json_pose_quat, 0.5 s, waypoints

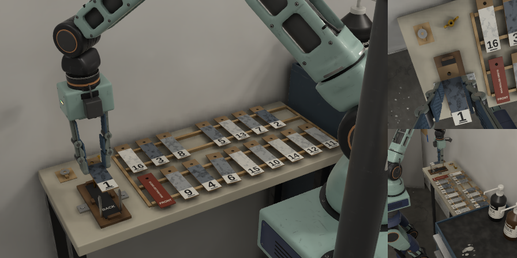R 477 319 98, 0 -1 -100, 0 -100 1, 35. Base. Camera -452 579 738, 76 -41 -51, -48 -88 -1
{"arm": {"position": [0.477, 0.319, 0.098], "rotation": [0.005, 1.000, 0.001, 0.000], "gripper": 0.035}, "base": [0.000, 0.000, 0.000]}

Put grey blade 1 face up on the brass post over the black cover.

{"arm": {"position": [0.478, 0.319, 0.078], "rotation": [0.004, 1.000, 0.001, 0.001], "gripper": 0.026}}
